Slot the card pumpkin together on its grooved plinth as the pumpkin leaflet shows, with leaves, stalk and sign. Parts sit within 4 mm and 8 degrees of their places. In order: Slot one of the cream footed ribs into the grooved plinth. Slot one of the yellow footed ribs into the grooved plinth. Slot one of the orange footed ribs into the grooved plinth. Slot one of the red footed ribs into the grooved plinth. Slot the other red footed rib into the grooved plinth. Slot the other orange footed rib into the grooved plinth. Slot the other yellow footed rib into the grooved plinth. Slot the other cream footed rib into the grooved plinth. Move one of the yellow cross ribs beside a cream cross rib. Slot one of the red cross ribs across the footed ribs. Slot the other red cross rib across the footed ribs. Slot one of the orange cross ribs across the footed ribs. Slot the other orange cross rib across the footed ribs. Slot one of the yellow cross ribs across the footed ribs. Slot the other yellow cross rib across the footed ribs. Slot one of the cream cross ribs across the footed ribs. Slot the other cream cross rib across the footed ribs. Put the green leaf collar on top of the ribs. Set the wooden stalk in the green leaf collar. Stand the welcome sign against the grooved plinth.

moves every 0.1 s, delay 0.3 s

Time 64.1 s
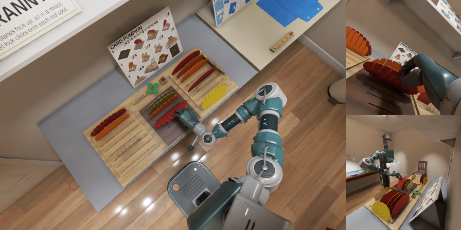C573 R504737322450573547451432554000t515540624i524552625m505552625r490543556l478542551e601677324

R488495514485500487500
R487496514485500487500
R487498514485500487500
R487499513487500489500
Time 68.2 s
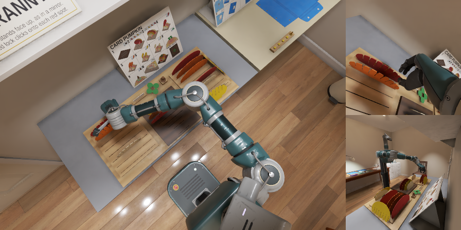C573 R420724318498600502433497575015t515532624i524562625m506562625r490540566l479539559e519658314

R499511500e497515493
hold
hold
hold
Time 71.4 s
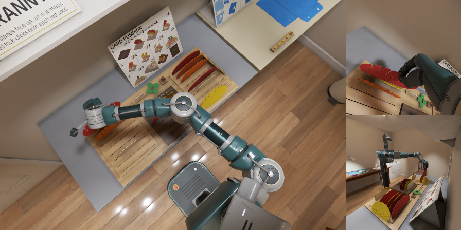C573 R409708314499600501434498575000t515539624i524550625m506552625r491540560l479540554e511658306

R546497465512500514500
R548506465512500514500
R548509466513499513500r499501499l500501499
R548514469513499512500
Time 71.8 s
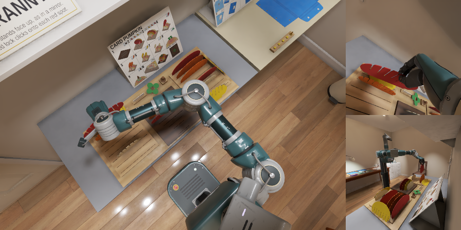C573 R421696306486598513435481573000t515539624i524550625m506552625r490540558l479540552e521652316

R549518471512499512500e511515505
R549522474511499512500r500502499e508516503
R549525478511499512500e505520500
R548529483510499511500e505525499
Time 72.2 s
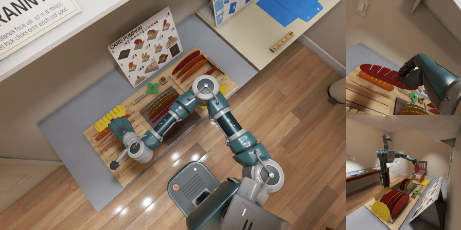C573 R440698294467590530440456567000t515539624i524550625m506552625r490541556l478542551e530656321

R548529488510499509500
R549529497508499507500e524533505
R549527506505500505500e545541509
R549525516503500503500e565537512
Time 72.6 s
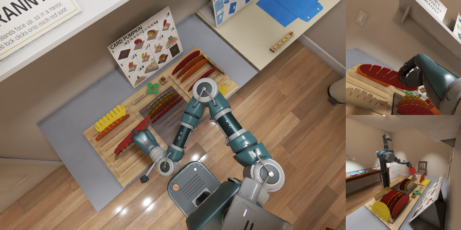C573 R459707286452577542449437558000t515539624i524550625m506552625r490543555l478542551e533664322

R548522522e576528509
R545519526e585516507
R543518528e589508500
R541515531499500499500e589497494
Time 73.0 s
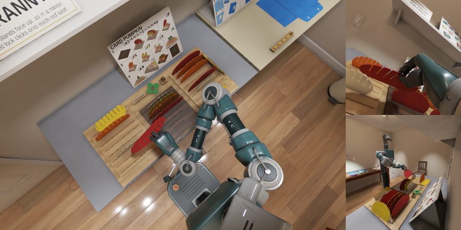C573 R479718289445569547454428553000t515539624i524550625m506552625r490543555l478542551e549678325

R541514533498500498500
R537513534498500498500e569477489
R533513531498500498500e559478486
R523514522498500498500
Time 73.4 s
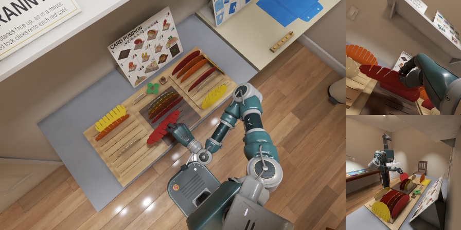C573 R497725302446570547454429553000t515539624i524550625m506552625r490543555l478542551e585682326

R514514512
R505509504
R501504501
R500500499
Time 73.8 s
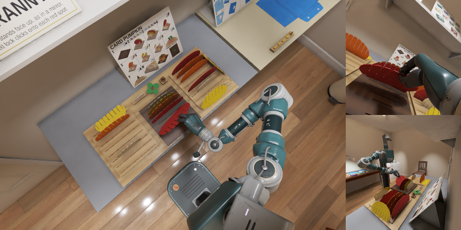C573 R511731314448573545452432555000t515539624i524550625m506552625r490543555l478542551e608674321

hold
R500499498
hold
hold
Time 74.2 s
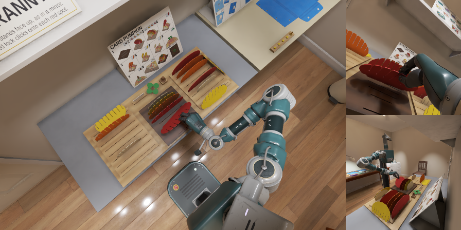C573 R512733316448573545452432555000t515539624i524550625m506552625r490543555l478542551e609674321

hold
hold
R499499498
hold
Rt503513496i497491497
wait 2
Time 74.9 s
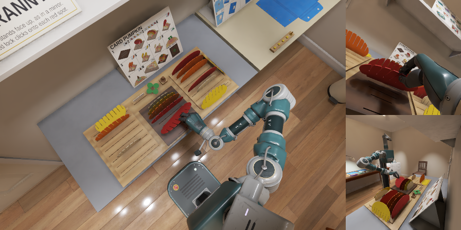C573 R512733316448573545452432555000t515539624i524550625m506552625r490543555l478542551e609674321

R500504498498502501500
R499508498497504503500
R499508498497504503500
R499505498
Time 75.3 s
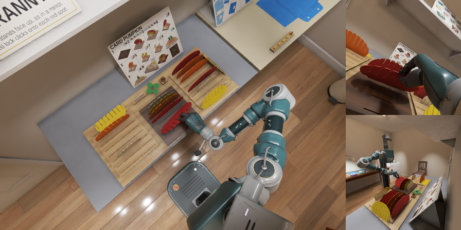C573 R512733316448573545452432555000t515539624i523550626m506552625r490543555l478542551e609674321

R497502501499501501500
R495501504500501501500
R492501504501502500500
R491502502502504498500
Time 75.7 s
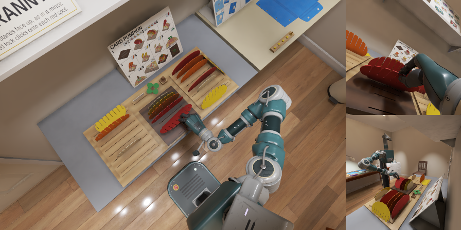C573 R511736315448573544456433560000t515539624i523550626m506552625r490543555l478542551e606677321

R489502501502507495500
R488501502501508492500
R488498506496505490500t502514495i498492497m500495498
R489495511490502489500e496483507
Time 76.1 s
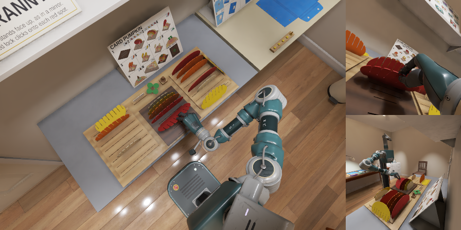C573 R508737317450573547458432561000t515539624i523550626m506552625r490543555l478542551e603679322

R489494514487500488500e499475508
R487495514486500487500
R486495514485500487500
R487497514485500487500
